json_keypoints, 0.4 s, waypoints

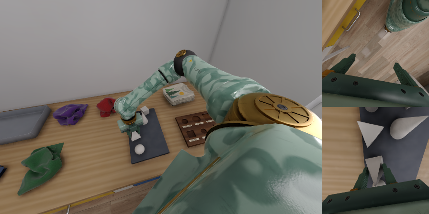R 439 -205 66, 0 0 -100, -34 -94 0, 39. L 296 380 194, -1 0 -100, -100 3 1, 110. Base. Head -49 46. Camera 117 -61 601, 46 -52 -72, -75 -66 0
{"right": {"points": [438.9, -205.4, 185.9, 449.1, -177.5, 66.0, 429.1, -233.1, 65.9]}, "left": {"points": [297.0, 379.4, 313.9, 231.3, 381.3, 194.3, 361.3, 377.8, 193.6]}, "base": [0.0, 0.0, 0.000], "head": [-0.851, 0.800]}

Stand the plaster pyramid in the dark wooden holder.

{"right": {"points": [434.7, -212.3, 200.0, 443.3, -189.0, 80.1, 426.5, -235.3, 80.0]}, "left": {"points": [296.8, 379.4, 314.0, 231.2, 381.3, 194.4, 361.1, 377.8, 193.6]}, "base": [0.1, 0.1, 0.000]}
